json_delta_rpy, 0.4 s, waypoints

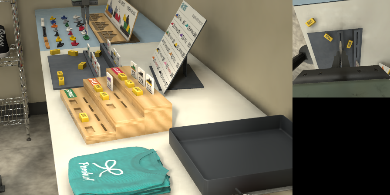R 620 371 170, 0 1 -100, 100 1 0, 4. Base. Camera 402 -1795 612, 20 91 -35, 97 -23 -2

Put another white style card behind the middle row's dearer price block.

{"arm": {"position": {"x": 3.0, "y": -152.1, "z": 19.3}, "rotation": {"roll": -0.2, "pitch": 0.0, "yaw": 1.4}, "grip": 0.00}}
